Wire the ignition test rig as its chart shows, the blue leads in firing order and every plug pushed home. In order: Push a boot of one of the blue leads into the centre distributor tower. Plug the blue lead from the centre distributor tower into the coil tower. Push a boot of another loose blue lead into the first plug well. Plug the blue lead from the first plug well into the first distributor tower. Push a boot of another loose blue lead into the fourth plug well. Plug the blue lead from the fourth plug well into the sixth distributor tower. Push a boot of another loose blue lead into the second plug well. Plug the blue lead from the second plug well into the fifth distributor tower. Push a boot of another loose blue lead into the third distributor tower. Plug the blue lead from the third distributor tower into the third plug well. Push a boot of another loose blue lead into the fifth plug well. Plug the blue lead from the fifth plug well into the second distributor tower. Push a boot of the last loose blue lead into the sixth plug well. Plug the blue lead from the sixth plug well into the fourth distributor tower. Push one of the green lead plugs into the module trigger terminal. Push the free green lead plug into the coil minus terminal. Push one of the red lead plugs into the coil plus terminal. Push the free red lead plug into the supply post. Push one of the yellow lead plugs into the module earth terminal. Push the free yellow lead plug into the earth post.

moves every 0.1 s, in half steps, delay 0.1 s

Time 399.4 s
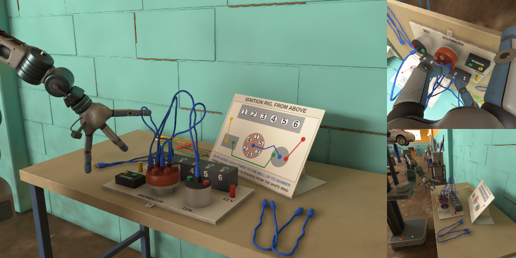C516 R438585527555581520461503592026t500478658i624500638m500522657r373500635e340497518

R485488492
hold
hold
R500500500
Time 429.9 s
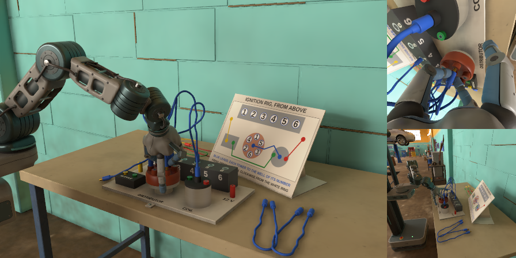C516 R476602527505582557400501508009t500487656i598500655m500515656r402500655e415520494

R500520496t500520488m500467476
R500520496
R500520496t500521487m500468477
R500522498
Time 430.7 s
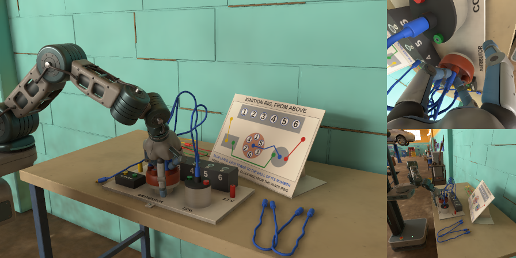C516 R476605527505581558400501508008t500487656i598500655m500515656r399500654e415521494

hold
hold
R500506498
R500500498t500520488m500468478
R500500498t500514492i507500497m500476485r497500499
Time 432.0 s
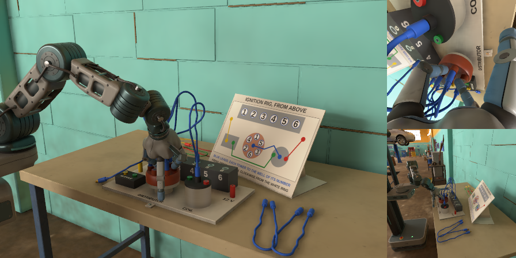C516 R476602524505582557400500508027t500477657i623500638m500523657r376500638e414520493

R492452447500502502500t500501500
R485448436496506502500
R473448431492512503500
R456450437485522505500
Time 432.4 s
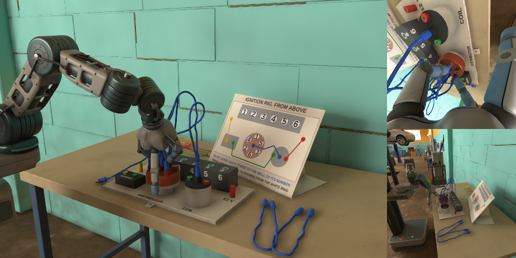C516 R472591511507584554401500513025t500478657i624500638m500522657r376500638e409514489

R446456444479532506500
R450468461481530504500
R464478476485520505500
R485490486492510503500
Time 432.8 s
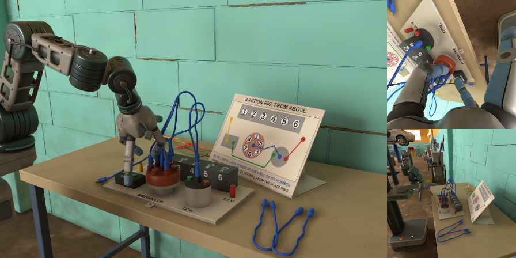C516 R463584502514590541405500533025t500478657i624500638m500522657r376500638e394506495

R496498496
hold
hold
hold
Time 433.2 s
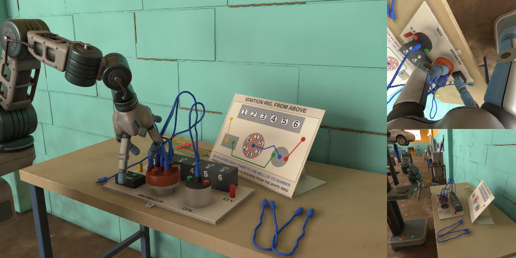C516 R462584501514591540406500534025t500478657i624500638m500522657r376500638e393505496

hold
R487502509498506502500
R472504517495512506500
R450506533491522507500
R435508545487532511500
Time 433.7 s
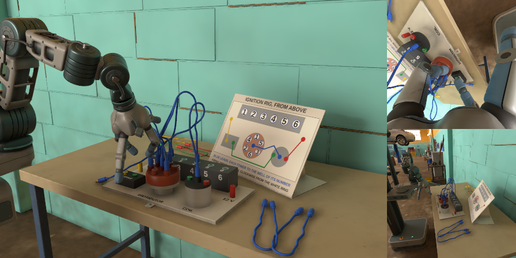C516 R458585504514592537408498540025t500478657i624500638m500522657r376500638e386503501

R415510559485542512500
R402514570483548512500
R403518580483550512500
R412520587482548514500
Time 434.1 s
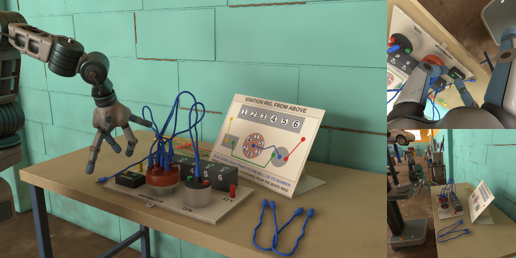C516 R440588517516596523425497567025t500478657i624500638m500522657r376500638e363498516

R425524597484546514500
R437528604486544515500
R450532611488540515500
R460536612490536515500
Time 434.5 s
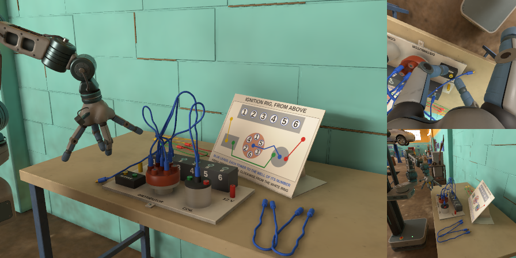C516 R425593537511599508452498588025t500478657i624500638m500522657r376500638e354498522

R469542607493532513500
R474550596495526510500
R485560567497518506500e532530542
R494566538498508504500
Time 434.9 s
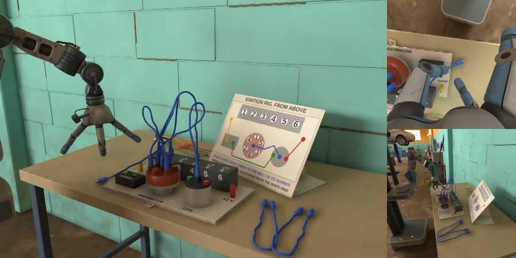C516 R418603558503600501473500596025t500478657i624500638m500522657r376500638e361503532

R498556516
R503540508502500500500
R502520502
R500506500502500498500
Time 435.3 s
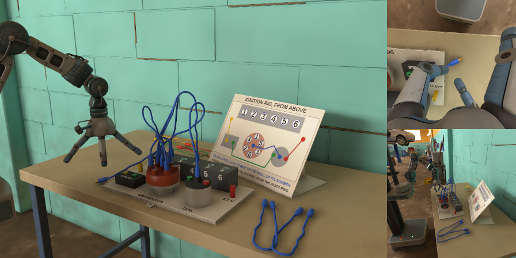C516 R418614562502600500476500597025t500478657i624500638m500522657r376500638e365506535

hold
hold
hold
R496512498
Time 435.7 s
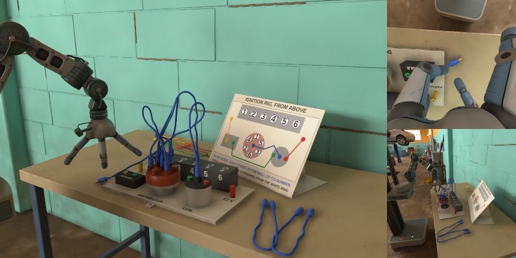C516 R418614562503600501476500597025t500478657i624500638m500522657r376500638e365506535

R492528495
R486544495500502500500
R486552495
R488546495
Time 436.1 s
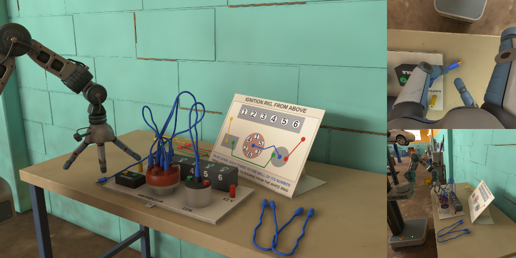C516 R417619562503600501476500597025t500478657i624500638m500522657r376500638e366507536

R494536497
R498528500
R500522500
hold
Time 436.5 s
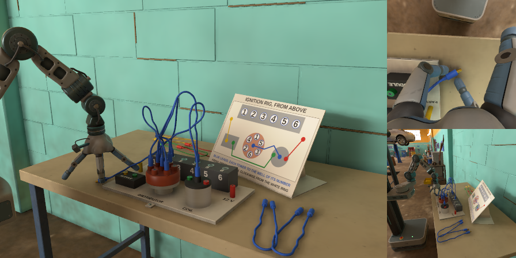C516 R415628561503600501476500597025t500478657i624500638m500522657r376500638e370511538

hold
hold
R500500500
hold
hold
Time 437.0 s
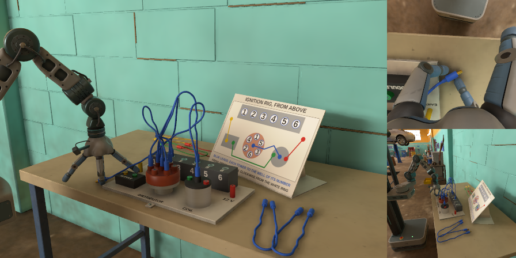C516 R415629561503600501476500597025t500478657i624500638m500522657r376500638e370511538

R500502500
Rt500505500m500496500
R500502500
Rt500505500m500496500
Rt500505500m500496500
